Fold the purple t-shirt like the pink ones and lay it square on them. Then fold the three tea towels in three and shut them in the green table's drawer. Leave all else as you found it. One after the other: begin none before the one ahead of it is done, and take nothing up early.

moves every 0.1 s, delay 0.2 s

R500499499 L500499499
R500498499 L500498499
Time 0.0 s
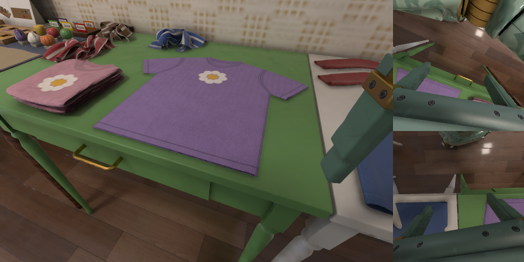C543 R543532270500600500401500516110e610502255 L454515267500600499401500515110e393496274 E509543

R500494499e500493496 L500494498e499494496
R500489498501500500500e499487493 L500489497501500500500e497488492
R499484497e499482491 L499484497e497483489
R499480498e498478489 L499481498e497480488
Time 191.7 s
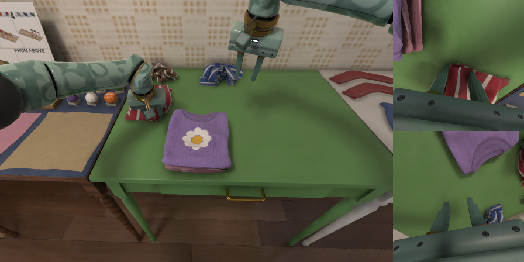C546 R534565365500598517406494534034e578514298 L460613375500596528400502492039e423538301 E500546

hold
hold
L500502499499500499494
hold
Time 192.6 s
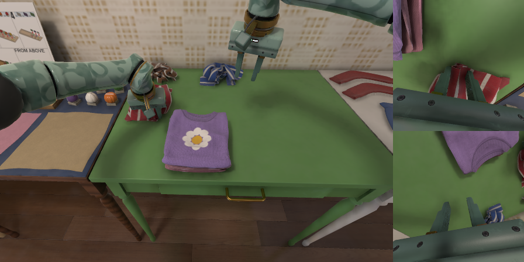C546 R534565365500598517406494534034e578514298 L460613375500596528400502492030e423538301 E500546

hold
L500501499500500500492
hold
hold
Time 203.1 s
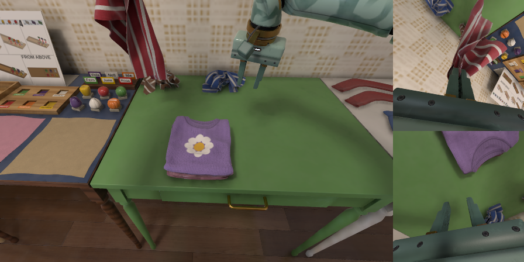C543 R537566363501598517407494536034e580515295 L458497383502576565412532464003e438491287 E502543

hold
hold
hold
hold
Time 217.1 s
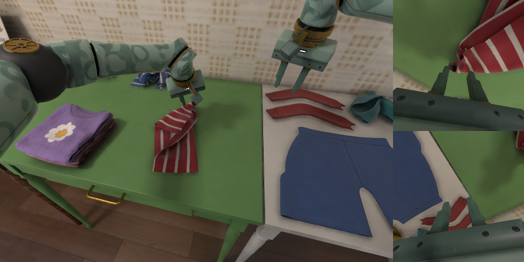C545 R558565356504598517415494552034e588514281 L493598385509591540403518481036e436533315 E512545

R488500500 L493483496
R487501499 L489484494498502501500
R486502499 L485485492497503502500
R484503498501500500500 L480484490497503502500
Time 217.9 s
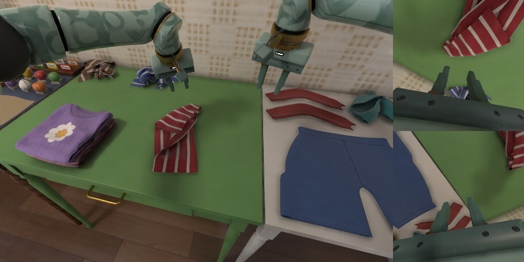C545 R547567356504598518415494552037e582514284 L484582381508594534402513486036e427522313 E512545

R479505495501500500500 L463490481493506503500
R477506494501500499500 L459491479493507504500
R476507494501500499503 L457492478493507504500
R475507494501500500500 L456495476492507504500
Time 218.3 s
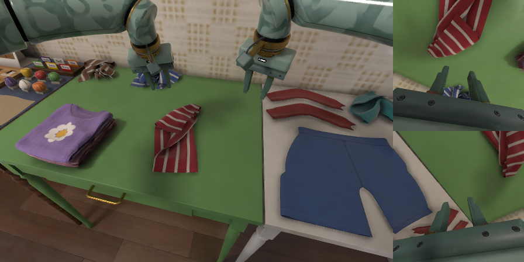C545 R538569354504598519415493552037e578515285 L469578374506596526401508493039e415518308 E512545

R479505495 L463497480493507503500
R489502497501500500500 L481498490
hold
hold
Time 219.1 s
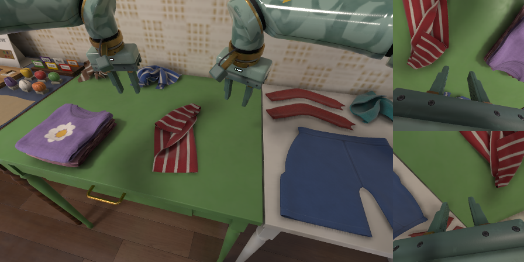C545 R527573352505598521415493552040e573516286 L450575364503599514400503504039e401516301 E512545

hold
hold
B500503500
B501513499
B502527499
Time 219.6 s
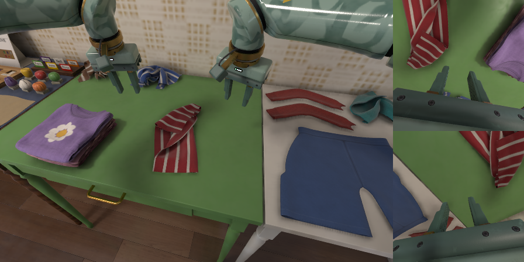C545 R527572352505598521415493552040e573516286 L450575364503599514400503504039e402515301 E512545

B502538499
B502545499
B502546498
B502540498
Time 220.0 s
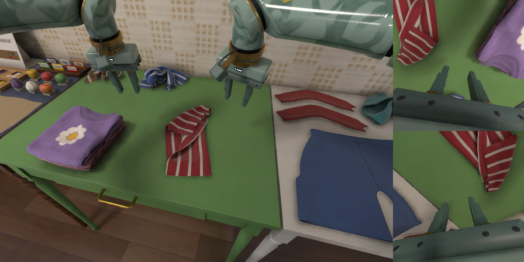C545 R527573352504598521415493552040e576516286 L450575363503599514400503504039e404515300 E512545

B502529499
B501514499
hold
hold
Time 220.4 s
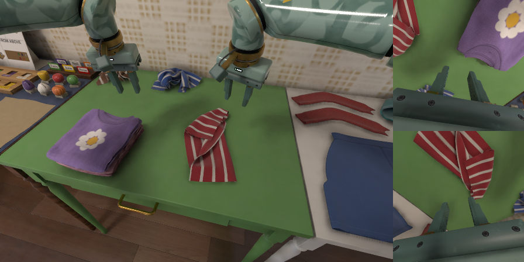C545 R527573352505598520415493552040e575516286 L450575364504599514400503504039e403516300 E512545

hold
hold
hold
hold
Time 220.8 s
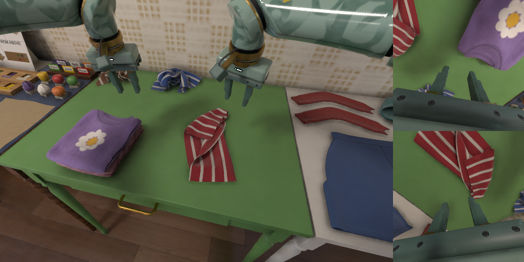C545 R527572352505598521415493552040e573516286 L450575364503599514400503504039e402516301 E512545

hold
E490504
E470512
E453519
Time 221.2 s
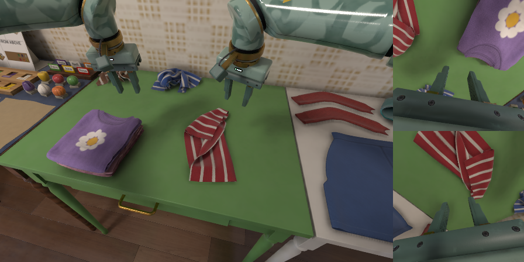C545 R527572352505598521415493552040e573516287 L450575363503599514400503504039e401516301 E512545

E452520
hold
hold
hold
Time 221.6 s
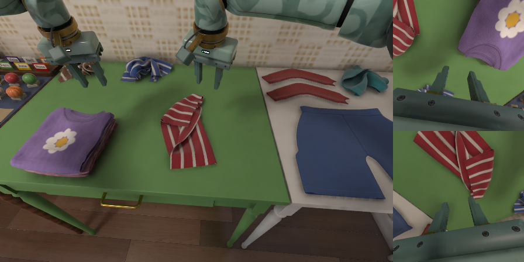C549 R505571355501598521407493537040e562515299 L427573354501599514401503487039e390514283 E502549

hold
hold
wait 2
R495507487498496499500 L504499496
R490515475497492499497 L508499492499500500500
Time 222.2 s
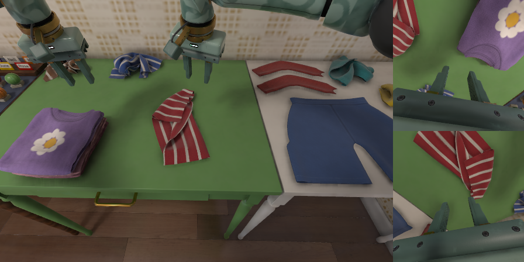C550 R501571356500598521406493534040e560515301 L423573351500599514401503484039e389514280 E500550

R489517471496491499500 L509499491498500500500
R489517471496491498500 L510500491
R489517471496491498500 L510500492499500500500
R488517471496491499497 L509499491499499500500
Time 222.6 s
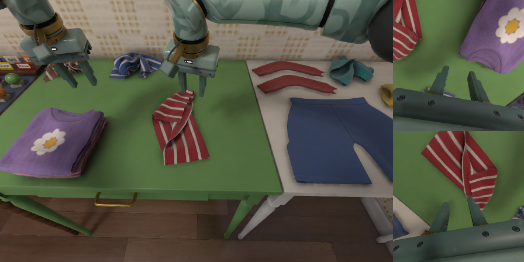C550 R497577346500599517403496524037e561516302 L427573349500599513401502484039e389513280 E500550

R489517471495491499500 L510499491498500500500
R489517471495491499500 L510499491498500500497
R488517471496491500500 L509500492
R488517471496491500500 L509499492499500500500
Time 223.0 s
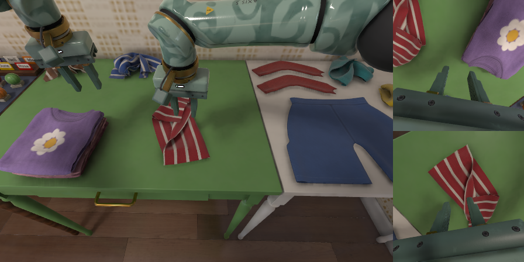C550 R492585333500599510401499510034e559519302 L431573345500599510401502483039e389513280 E500550

R489517471496490499500 L510499491498500500500
R489517471496490499496 L510499491
R489518471496491500500 L509500491499500500500
R489516473496492500500 L508499492499500500500
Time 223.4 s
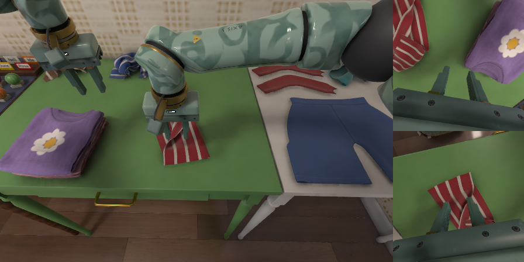C550 R487593321500600505400501496034e557522303 L435573342500600508402501483036e390512280 E500550

R494509483497495500500 L506499495
R498503494 L502500498499500500500
hold
hold
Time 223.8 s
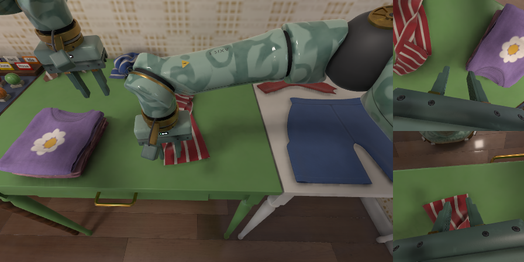C550 R483598312500600500401500486030e554526303 L438573339500600507401501483036e391511281 E500550

hold
hold
R501509504500501500500
R502518509500502500503
R502520508500502500500
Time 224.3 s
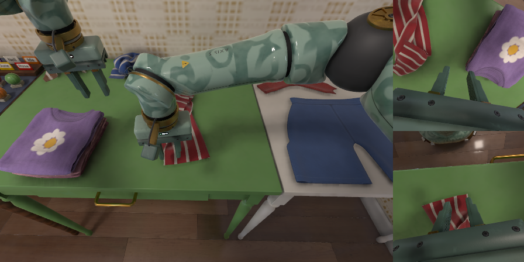C550 R483599312500600500401500486030e553526304 L438573339500600507402501483036e391512281 E500550

R502517506500502500500
R501514502
R500512500
R500510499
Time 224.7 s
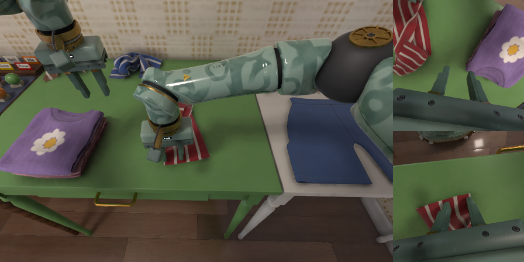C550 R484607315500600499401500489033e553532304 L438573339500600507402501483036e391512281 E500550

R500507500501500500497
R500503500
R500503499500500501500
hold
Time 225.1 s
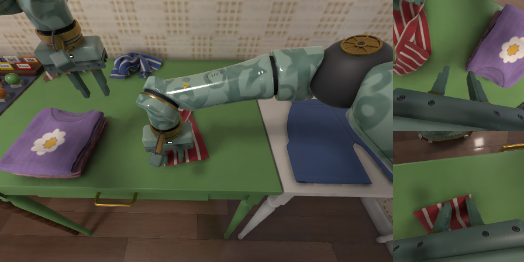C550 R484610315501600500401501489030e552534304 L438573339500600507402501483036e391512281 E500550

hold
hold
R500503500500500500503 L500499500
hold
R501503499499500501497
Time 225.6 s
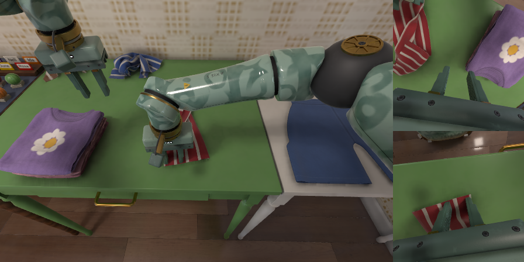C550 R484610315500600500401500489030e553534304 L438573339500600507402501483036e391512281 E500550

hold
hold
R500503500500500500500
R500503500500500500496
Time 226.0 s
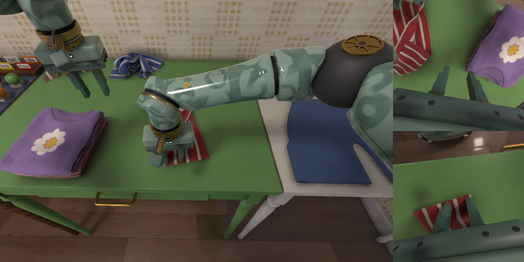C550 R484610315500600500401500489030e553534304 L438573339500600507402501483036e391512281 E500550

hold
R500503499499500501495
hold
R500503499500500501494
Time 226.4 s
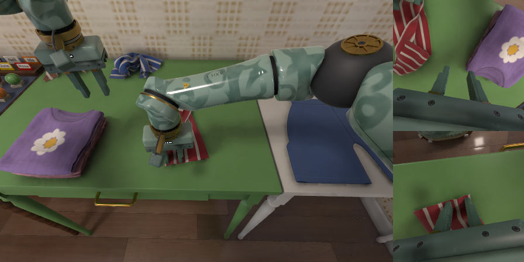C550 R484610316501600501401501489026e552534304 L438573339500600507402501483036e391512281 E500550

hold
R499503499499500500495
hold
R500503499500500500496
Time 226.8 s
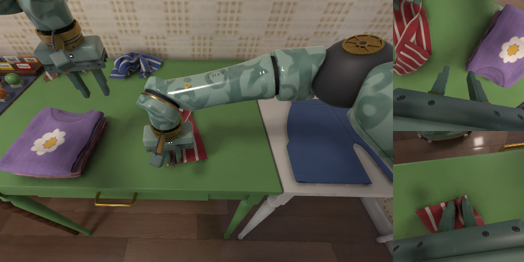C550 R484610315500600501401500490016e553534304 L438573339500600507402501483036e391512281 E500550

hold
R500503499499499501495
hold
hold
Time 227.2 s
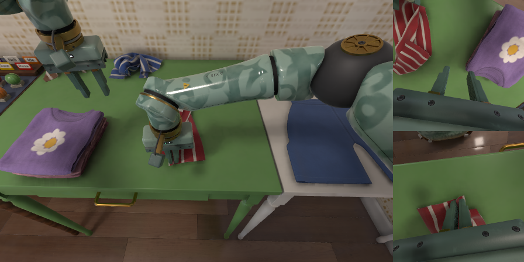C550 R484610315501600501401501490005e552534304 L438573339500600507402501483036e391512281 E500550

hold
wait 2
R503493499500501500500e505498500
R507484498e509494501
R509479498500502500500
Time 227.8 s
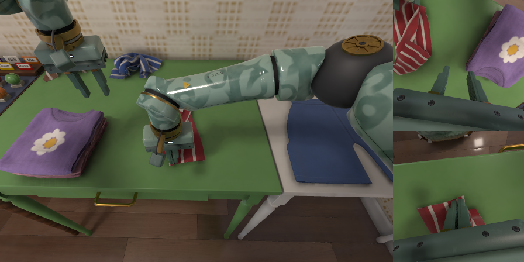C550 R484610315500600500401500489002e553534304 L438573339500600507402501483036e391512281 E500550

R510479497
R511480498500502500500
R512482498 L501500499
R513485498500502501500 L503501497
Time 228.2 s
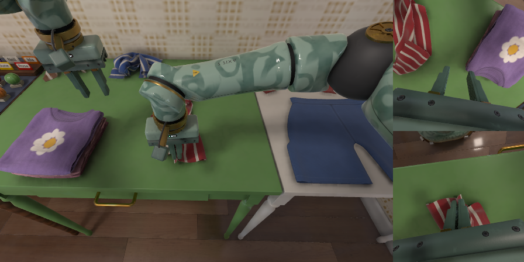C550 R487602314500600500400500491002e557530304 L438573339500600507402501483036e391511281 E500550

R515486498500502501500 L505503494500501500497
R517486498499503502500 L509505491499502500500
R519487497499503503500 L513507488499503500500
R520489498500503504500 L516509486499504501500
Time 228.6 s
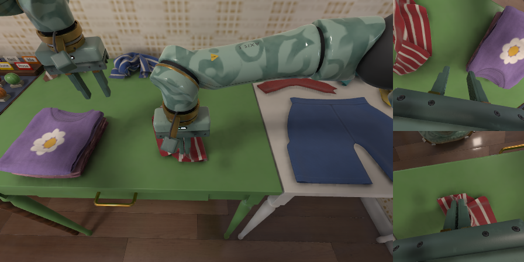C550 R493595314499600501400499494002e565525304 L439574338500600507401501483033e391512281 E500550

R520490498500503504500 L518511485498504501500
R520493499500502504500 L518511486498503500500
R519496499500501504500 L518511487499503500500
R517498499499501503500 L518510488499503500500
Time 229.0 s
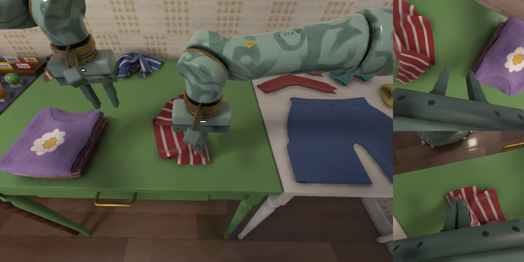C550 R502590313493600500400493499002e577523302 L446578332499600505401500489033e392513283 E500550

R516500499499500503500 L519509490499502500500
R516502500500500503500 L519509492499502500500
R517503499500500503500 L520510491499502500500
R516505499500500503500 L520510491499502499500
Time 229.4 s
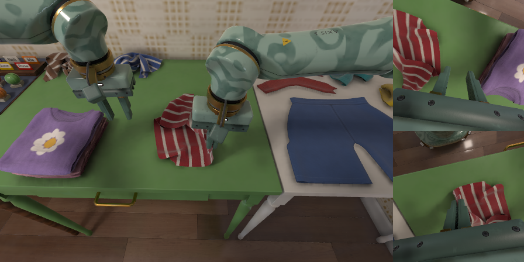C550 R510589313488599500401488500002e587524299 L454582328499600503400500492033e395514286 E500550

R515506500500500503500 L521511492499502499500
R515508500500500503500 L522511493499502500500
R515509501500500503500 L524511493499502500500
R515511500500500503500 L525512493499502500500
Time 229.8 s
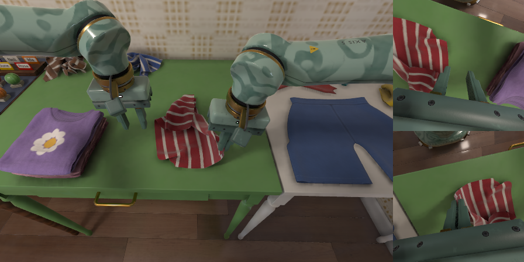C550 R516591313483599500401483500002e596527296 L462586324500600502400500495033e401516290 E500550

R514513500500500503500 L525512493500502500500
R514515501500500503500 L526512494
R512515501500500503500 L524510495500501499500
R508510500 L515507496
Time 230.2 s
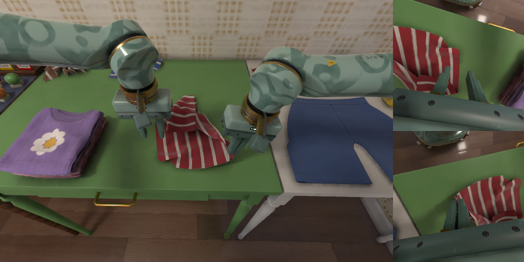C550 R523597314478598500402478500002e603531292 L474592321499600500400499499033e409519295 E500550

L505502499
hold
hold
hold
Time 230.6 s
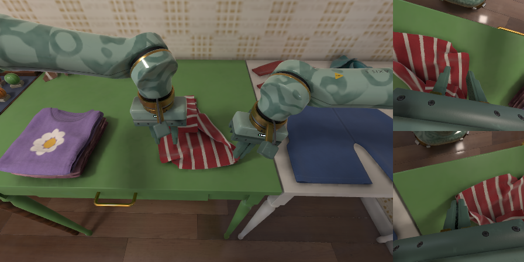C550 R527601314476597500403476500002e607534290 L480596320500600500400500499033e414521298 E500550

hold
R493484501500500498500 L487494501
R486469502500500496500 L474488502
R483464502500500495500 L470487502
R485465503500500495500 L473488502
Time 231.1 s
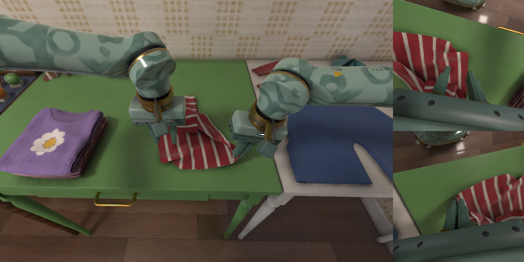C550 R526600314476597500403476500002e605532290 L480595320500600500400500500033e412520297 E500550

R486466504500500496500 L476489502
R486465505500500497500 L477489501
R486465505500500496500 L478490500
R486465505500500496500 L480491499
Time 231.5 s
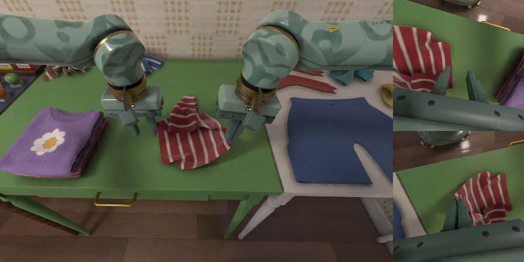C550 R519583316484599500401484499002e597522294 L466590321500600500400500500033e402518291 E500550

R486466506500501497500 L482491499
R487466507500501497500 L483491500
R487466508501500497500 L484493500
R488468508 L486494500
